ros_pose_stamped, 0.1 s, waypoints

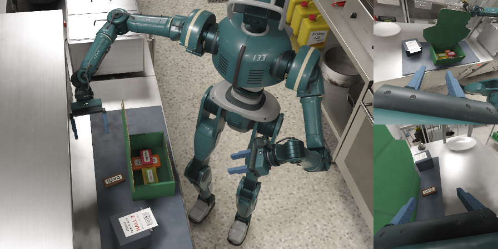R 522 -395 175, 58 57 -58, 70 -71 0, 100. L 483 142 298, 21 -79 -57, -97 -25 0, 50. Base. Camera 1425 388 1525, -61 -27 -74, -46 89 5
right_pose: {position: {x: 0.5220, y: -0.3950, z: 0.1753}, orientation: {x: -0.822, y: -0.336, z: -0.426, w: 0.175}}
right_gripper: {position: 0.1003}
left_pose: {position: {x: 0.4829, y: 0.1422, z: 0.2983}, orientation: {x: 0.702, y: -0.542, z: 0.366, w: 0.282}}
left_gripper: {position: 0.0500}
base: {forward: 0.0000, left: 0.0000, turn_left: 0.000}

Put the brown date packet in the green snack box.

right_pose: {position: {x: 0.5236, y: -0.3891, z: 0.1663}, orientation: {x: -0.822, y: -0.336, z: -0.426, w: 0.174}}
left_pose: {position: {x: 0.4824, y: 0.1424, z: 0.2985}, orientation: {x: 0.701, y: -0.544, z: 0.365, w: 0.283}}
base: {forward: -0.0001, left: -0.0003, turn_left: 0.000}
